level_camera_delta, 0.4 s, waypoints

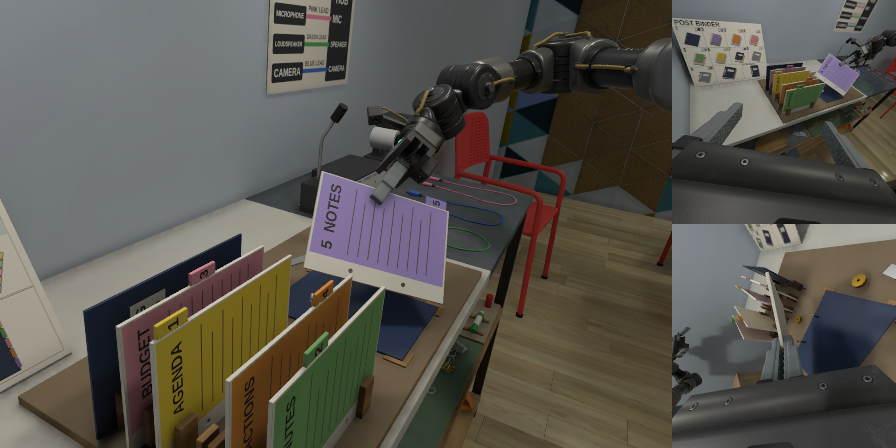R 83 235 690, -49 51 -71, -28 68 68, 4. L 101 111 40, -47 37 80, 87 7 49, 110. Base. Camera 419, 3 38 92, 100 -9 0

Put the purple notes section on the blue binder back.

R498537513463535490497 L500500500 B500500500
